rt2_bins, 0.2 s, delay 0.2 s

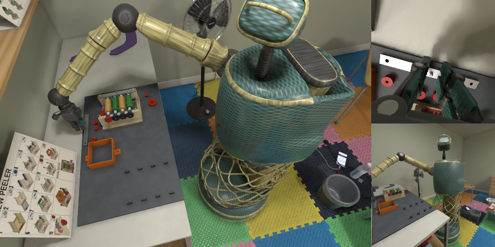R 906 -241 60, -1 1 -100, 3 -100 -1, 22. Base. Camera 434 569 1012, -9 -58 -81, -98 20 -4

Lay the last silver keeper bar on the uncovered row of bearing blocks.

0 128 128 119 128 128 128 204 128 128 128
